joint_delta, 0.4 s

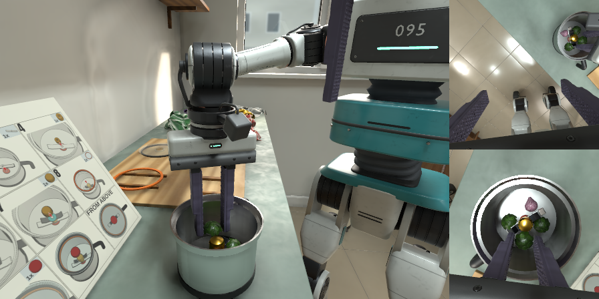R joints 74 30 -75 81 76 -94 -8, 529 -169 69, 0 0 -100, 84 -54 0, 34. L joints 109 16 -84 80 -74 104 -112, 466 45 301, 0 0 -100, 0 -100 0, 128. Torso joints 378. Base. Camera 786 82 334, -71 -62 -33, -66 75 1

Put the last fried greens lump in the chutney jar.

R489510498510494511499515 B500500500
